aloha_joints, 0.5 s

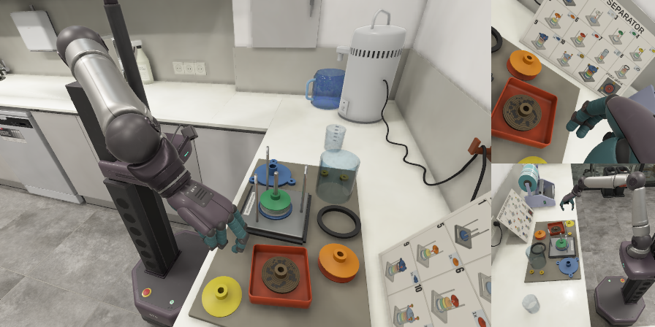R joints 67 32 32 76 11 46 -46, 528 -363 184, 2 0 -100, 100 -6 2, 56, tips 15 11 124, 24 82 125, 6 82 125, -10 40 66, -21 39 60. Torso joints 725. Base. Camera 689 -626 567, -29 76 -57, 94 33 -5
[1.176, 0.562, 0.551, 1.332, 0.194, 0.801, -0.811, 0.58, 0.015, 0.011, 0.124, 0.024, 0.082, 0.125, 0.006, 0.082, 0.125, -0.010, 0.040, 0.066, -0.021, 0.039, 0.060, 0.725, 0.000, 0.000, 0.000]

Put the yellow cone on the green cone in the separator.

[1.230, 0.768, 0.584, 1.398, 0.168, 0.603, -0.974, 0.58, 0.015, 0.011, 0.124, 0.024, 0.083, 0.125, 0.006, 0.082, 0.125, -0.010, 0.040, 0.066, -0.021, 0.039, 0.060, 0.726, 0.000, 0.000, 0.000]
